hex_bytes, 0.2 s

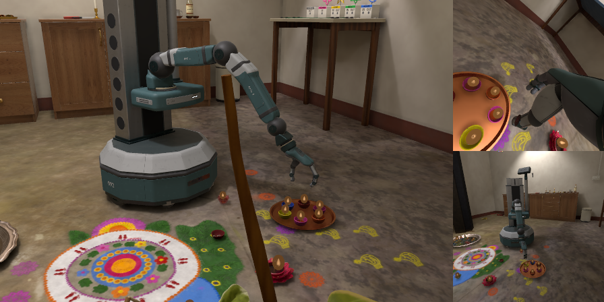R 299 613 1430, 0 100 0, 85 0 -53, 68, tips 15 5 124, 21 88 125, 4 88 125. Base. Camera 815, 0 32 95, 100 0 0

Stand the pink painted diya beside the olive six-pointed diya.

8008058F38008008004A7800800800800800800800800800800800800
